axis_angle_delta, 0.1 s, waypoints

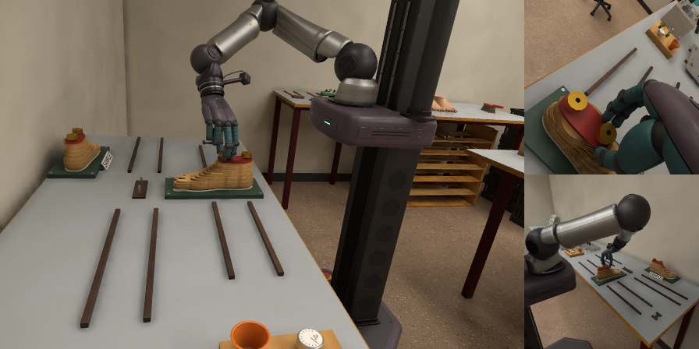R 428 98 104, 0 0 -100, -26 97 0, 32, tips 14 23 125, 24 70 126, 7 70 125, -10 40 66, -21 39 60. Base. Camera 561 948 378, -25 -90 -35, -97 23 10

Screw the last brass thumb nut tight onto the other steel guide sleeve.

position: 0.0 0.0 0.0; rotation: 0.03 -0.09 1.00 0.4; gripper: 3.2; thumb: 0.0 0.0 0.0; index: 0.0 0.0 0.0; middle: 0.0 0.1 0.0; ring: 0.0 0.0 -0.1; little: 0.0 0.0 -0.1
base: 0.1 0.0 0.0
